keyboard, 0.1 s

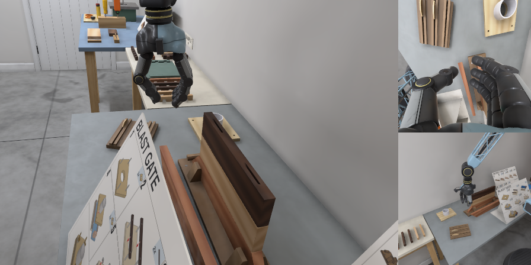R -59 309 715, 11 99 2, 99 -11 5, 27, tips 0 -27 176, 30 24 178, 0 24 178, -30 24 178. Camera 1305, 4 50 86, 100 -8 0

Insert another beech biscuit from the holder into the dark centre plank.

> a13 f9 w18 e1 x1
